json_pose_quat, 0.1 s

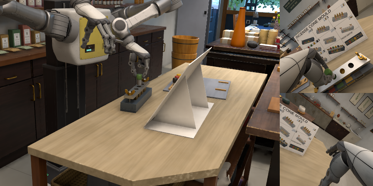R 561 -451 1144, 0 0 -100, 100 0 0, 104, tips 9 -10 133, 25 112 135, 6 113 135, -11 113 131. L 493 -100 969, 2 1 -100, -95 -32 -2, 11, tips 15 -31 134, 17 -69 135, 7 -48 69, -11 -47 61. Base. Camera 1300 -1254 1337, -54 78 -31, 81 58 4
{"right": {"position": [0.561, -0.451, 1.144], "rotation": [0.001, -0.706, -0.709, 0.001], "gripper": 0.104, "thumb": [0.009, -0.010, 0.133], "index": [0.025, 0.112, 0.135], "middle": [0.006, 0.113, 0.135], "ring": [-0.011, 0.113, 0.131]}, "left": {"position": [0.493, -0.100, 0.969], "rotation": [0.008, -0.813, 0.583, -0.005], "gripper": 0.011, "thumb": [0.015, -0.031, 0.134], "index": [0.017, -0.069, 0.135], "middle": [0.007, -0.048, 0.069], "ring": [-0.011, -0.047, 0.061]}, "base": [0.000, 0.000, 0.000]}

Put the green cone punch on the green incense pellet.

{"right": {"middle": [0.007, 0.113, 0.135]}, "left": {"position": [0.492, -0.100, 0.963], "rotation": [0.014, -0.813, 0.582, -0.007], "gripper": 0.000, "thumb": [0.015, -0.045, 0.130], "index": [0.019, -0.055, 0.131], "middle": [0.007, -0.048, 0.068], "ring": [-0.011, -0.046, 0.060]}}
